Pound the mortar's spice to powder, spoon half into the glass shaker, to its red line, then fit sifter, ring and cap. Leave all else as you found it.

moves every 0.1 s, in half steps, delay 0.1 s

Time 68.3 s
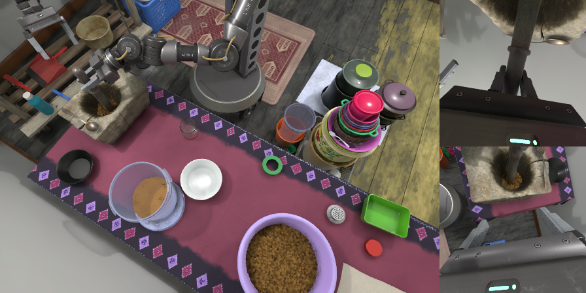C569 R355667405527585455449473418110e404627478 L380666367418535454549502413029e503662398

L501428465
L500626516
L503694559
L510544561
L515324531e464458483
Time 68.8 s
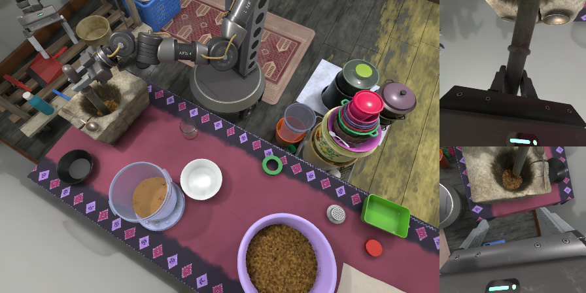C569 R355667405527585455449473418110e404627478 L380665363419536454549500413029e502660397

L519290501e458438466
L517424508
L508634523
L501708533
L501554529
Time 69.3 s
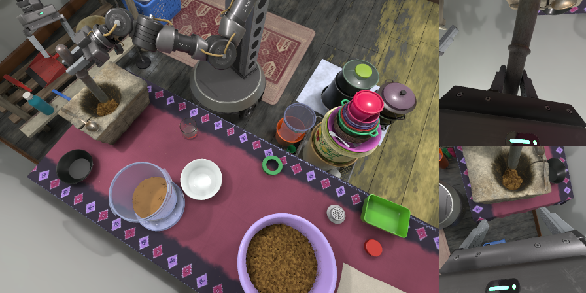C569 R355666406527585455449473418110e404627478 L381649368418534454549501413029e500658396

L496318516e446448485
L498288509e438436477
L505390509
hold
hold
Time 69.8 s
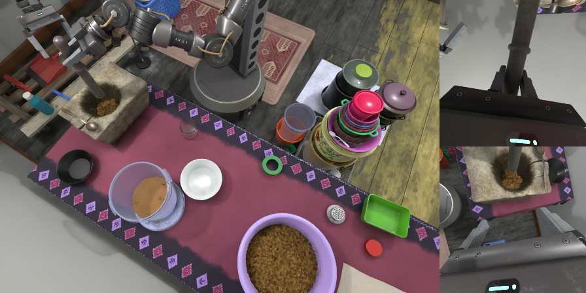C569 R355666406527585455449473418110e404627478 L381641372419536454550500413029e496656397

L511488495
L555490481
L590508465
L556594479
L486682510
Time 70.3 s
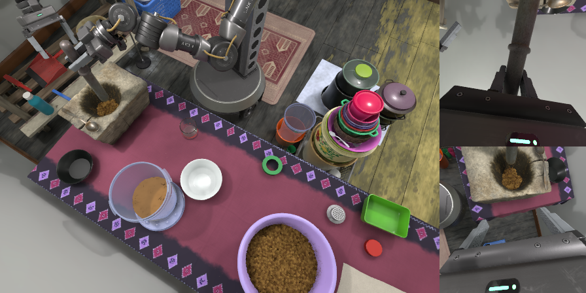C569 R354667406527585455449473418110e404627478 L388642367419535454550500413029e503660396

L449660532
L468456529
L501300518e436442478
L518306514e449448479
L512472515
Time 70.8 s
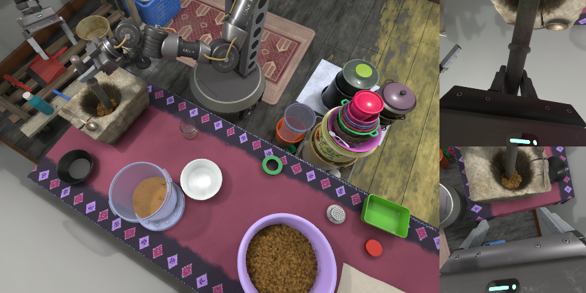C569 R354668405527585455449473418110e404627478 L383650370419535454550500413029e501661398

L482668519
L477708523
L510540530
L545326538
L563302541e481472482
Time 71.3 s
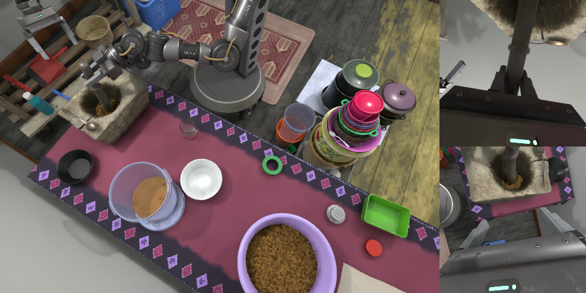C569 R354668405527585455449473418110e404627478 L382666373419535453550499413029e504665401

L555400535
L510570506
L459690472
L448670462
L467456484
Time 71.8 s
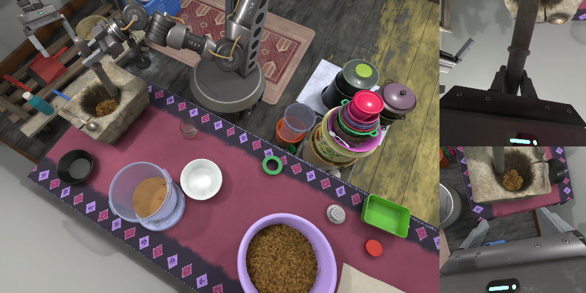C569 R356666406527585455449472418110e404627478 L388656377418534453549500413029e506664399

L492284510e429440482
L509310525e443450486
L505488517
L482666494
L471710485
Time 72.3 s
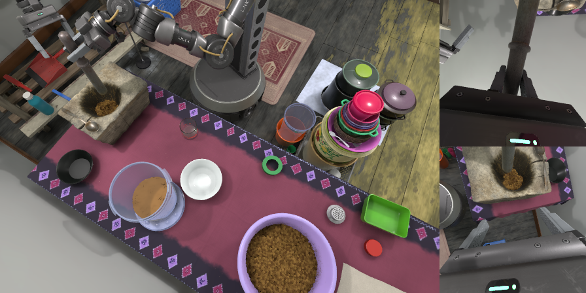C569 R356666406527585455449472418110e404627477 L383641376418535454549500413029e498659398

L481526515
L493320560e439452496
L502302586e439450496
L507438558e477482500
L507642488e538536509
